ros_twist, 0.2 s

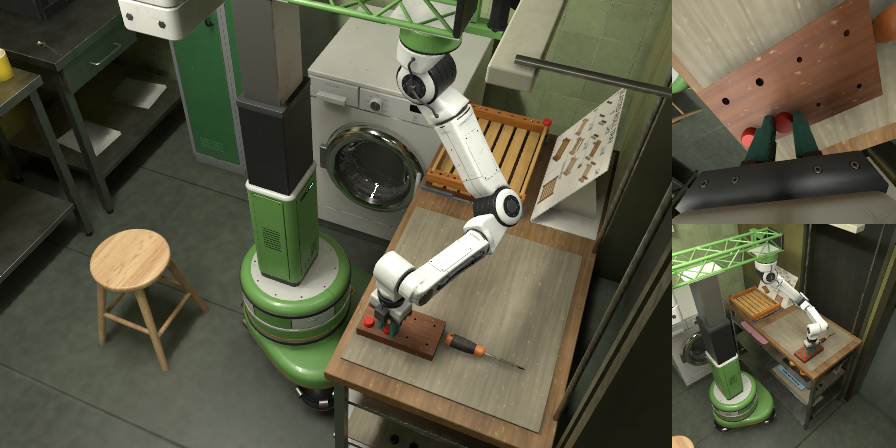R 406 -379 911, 0 0 -100, 95 -30 0, 26. Base. Camera 673 -1287 2311, -28 62 -73, 91 40 -1

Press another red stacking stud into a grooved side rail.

twist: {linear: {x: 0.000, y: 0.000, z: 0.000}, angular: {x: 0.00, y: 0.00, z: 0.00}}
gripper: {position: 0.000}
cmd_vel: {linear: {x: 0.000, y: 0.000}, angular: {z: 0.00}}
